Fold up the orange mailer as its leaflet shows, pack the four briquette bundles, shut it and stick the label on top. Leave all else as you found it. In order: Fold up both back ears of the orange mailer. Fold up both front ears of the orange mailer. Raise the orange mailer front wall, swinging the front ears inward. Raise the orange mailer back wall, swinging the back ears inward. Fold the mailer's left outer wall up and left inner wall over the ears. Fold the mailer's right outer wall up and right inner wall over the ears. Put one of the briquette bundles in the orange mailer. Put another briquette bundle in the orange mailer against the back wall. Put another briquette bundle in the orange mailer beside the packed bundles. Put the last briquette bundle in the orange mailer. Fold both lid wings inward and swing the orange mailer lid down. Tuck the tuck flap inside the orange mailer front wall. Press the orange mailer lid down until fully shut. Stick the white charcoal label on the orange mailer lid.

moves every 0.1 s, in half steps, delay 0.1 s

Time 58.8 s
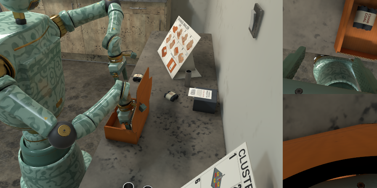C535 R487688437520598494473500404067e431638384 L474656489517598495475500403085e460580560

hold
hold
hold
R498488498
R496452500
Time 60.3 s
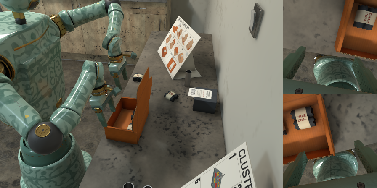C535 R461659425519598495473500404085e429620363 L474656489517598496475500403085e460580559

R475494488
R494500497
hold
B500501500
B502507502
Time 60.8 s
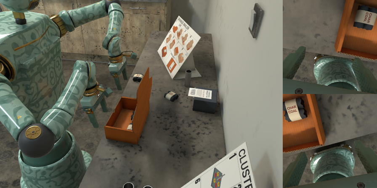C535 R456657423516599496473500404085e426616358 L474656489517598496475500403085e460580559

B505518506
B509532511
R501500506498500500500 B512544516
B514554519
R500498504 B516559521
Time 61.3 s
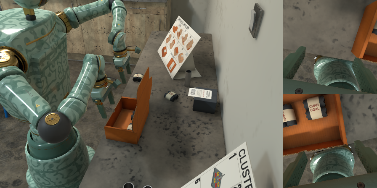C535 R463657440517599496476500403085e434616371 L480656506517598497479500402085e462579573

B516562521
B516561521
B515556519
B513549517
R498500496 B511539514
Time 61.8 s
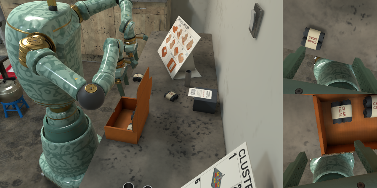C535 R479657481517599497484500401085e457616412 L490656548517598497486500401085e467580616

B507526510
B504512505
hold
hold
hold
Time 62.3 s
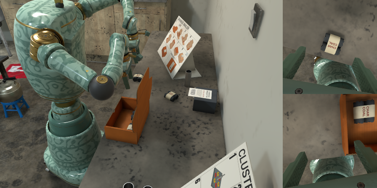C535 R482657489517599497486500401085e461616421 L491656556517598498488500401085e468580625

hold
hold
hold
R540506523496524502500 L488506495500504498500
R584512549490546501503 L479514492500508498503
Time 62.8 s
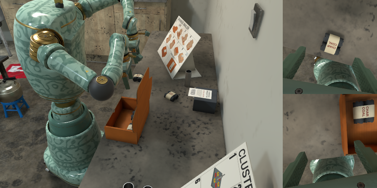C535 R482657489517599497485500401085e461616421 L491656556518598498488500401085e468579625

R605512563486556501500e561476610 L474522494498512498500
R605512559488556501500e551480613 L477522492498512496500
R606508553490550501500e539486612 L477522492498510496500
R610506548492542499500e527490613 L481526492500506498500
R615502540494530497500e517496612 L488530495500504500500
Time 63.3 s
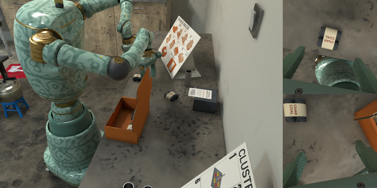C535 R509661503508598480442488419088e474611446 L485662554520598496479500402088e469583624

R614504530498520498500 L494530497
R595530518500514498500 L496532500
R572556508500508498500 L498530500
R540548501498504496500 L498520500
L498506500
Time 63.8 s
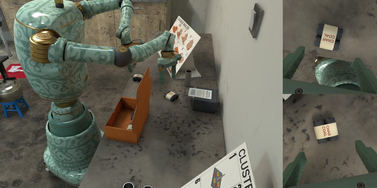C535 R533669509503597476430485430088e475611474 L484670554520598496478500402088e470589623

R502502500
R500500500
hold
R500502500500500500497 L502502500
R507528485500500500497 L512526503
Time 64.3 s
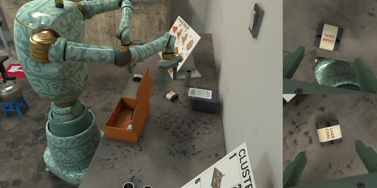C535 R534670509505597475430486430088e475612477 L484671554520598496478500402088e471589623

R516558471502502500500 L524556504500498500496
R517580467 L524576504
R508582475500502500493 L516576503500498498495
R501560486 L506556501
R498530496500500498470 L500534500498500498469
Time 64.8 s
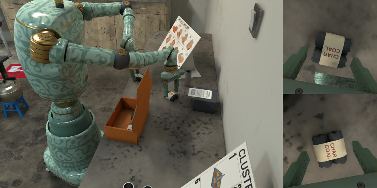C535 R536687502504597476429485431078e473617480 L489686555520598496479501402079e472599621

R498510500 L498514500
R498506498
hold
R500502500 L498504502
R499464508 L496488502
R498418518 L496468502
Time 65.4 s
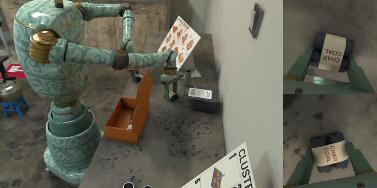C535 R536688502505597476429486431057e473618480 L489688554521598495479500402059e471602621

R494386526500498500500e516454479 L496450500
R484386529e513450483 L494444499
R458412521500496502500 L494448501
R431442506500492502500 L496454502
R409466490502486500500 L496454500
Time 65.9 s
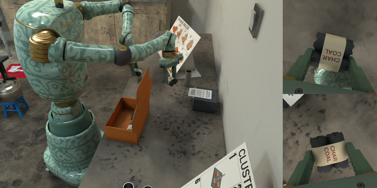C535 R531664508506597476431487429057e476611469 L488676555521598495479500402059e470593624

R393484479502482500500 L496450500502498500500
R388492466504472500500 L496448500
R389494456504460500500 L496448500500496500500
R396490449506450501500e467518393 L496450502500494500500
R402486444508444499500e457526396 L494452501500488500500
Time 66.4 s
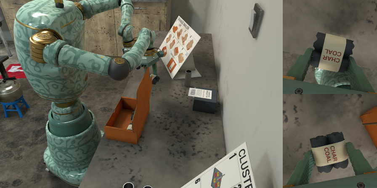C535 R505660501514597483451492413057e472614440 L487663555521598496481500402059e469584625

R411484442510440499500e447530397 L494462501500482500500
R413484440510438499500e438530400 L496476502502476500500
R432488454506450499500 L500490502502478500500
R464494475502474498500
L500500502
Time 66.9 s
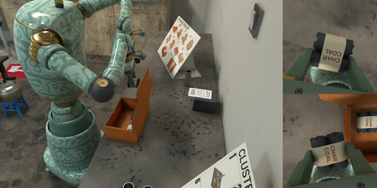C535 R486657489521598499494500400057e460620421 L486656555521598500497500400059e468579623

hold
hold
hold
hold
L498498500
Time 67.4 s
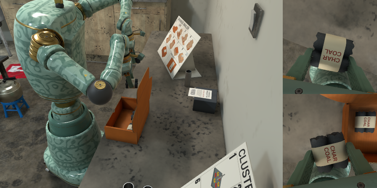C535 R485657488521598500497500400057e459620420 L486657555521598500498500400059e469579623

hold
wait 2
B499498498
B496491492
B490482484
L496498496500500500500 B485473476
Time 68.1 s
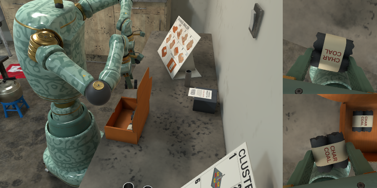C535 R483657485521598499496500400057e458620418 L486657552521598499496500400059e469579621

B481466469
B478461464
B476458461
B476457461
B477459462
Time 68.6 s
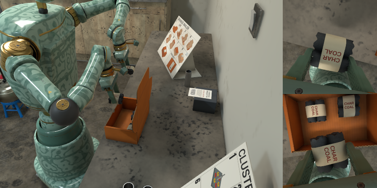C535 R463657450521598496483500402057e428620386 L475657516521598496483500402059e467579586

B480463466
B483469471
B488477479
B493486488
hold
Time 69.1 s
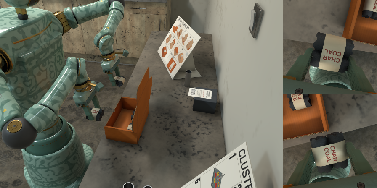C535 R448656429520598495474500403057e408620370 L465656494520598495474500403059e465579566

hold
hold
L498498500
hold
hold
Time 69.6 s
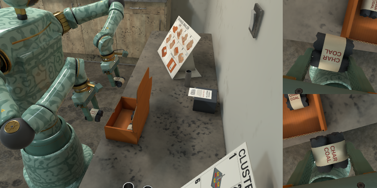C535 R447657428520598495474500404057e407620368 L465657494520598494474500404059e464579564

hold
R514502499 L515508465
R528508498 L530518430500498500500
R536512497 L538526411500496500500
R538510497 L538526411
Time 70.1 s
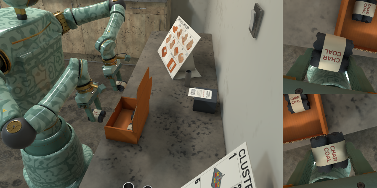C535 R452658428520598494473500404057e408622370 L470660482520598496475501403059e467581552

R536508501500502498500 L537528415498498500500
R536508499 L535536423498498498500
R536510499 L525560444498498498500
R536510499e508518519 L513580467
R534508499e508520521 L503592486
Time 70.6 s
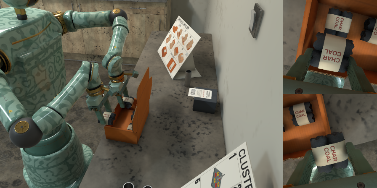C535 R461661427520598494473500404057e410624373 L478671466520598496477501403059e469589537

R532508499 L500590498
R520506500 L500568500
L504544502500500500512
R500498500 L504516500500500500500
L500506500
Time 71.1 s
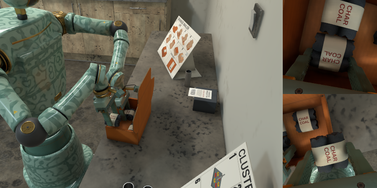C535 R467663427520598494473500404057e412627377 L479688465520598495477500403072e468603533

hold
hold
hold
L500488500
L500452502
L498416502
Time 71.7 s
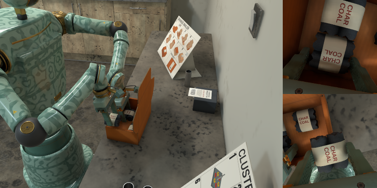C535 R467663427520598494473500404057e412627377 L479687465520598495476500403072e469600533

L498396500
R500498502 L500396504500500500495
R505502514 L507406531
R507504531 L519418560500500502494
R509504541 L528424575500506502500
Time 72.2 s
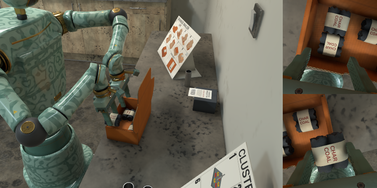C535 R467663428520598494473500404057e412627378 L479664467521598495476500403067e469587538

R511506539 L532428571502514502497
R509510535 L538438551502536502500
R507516531 L541452534502558502497
R508524527 L544464520502568502500
R506530521 L541472512502568502500
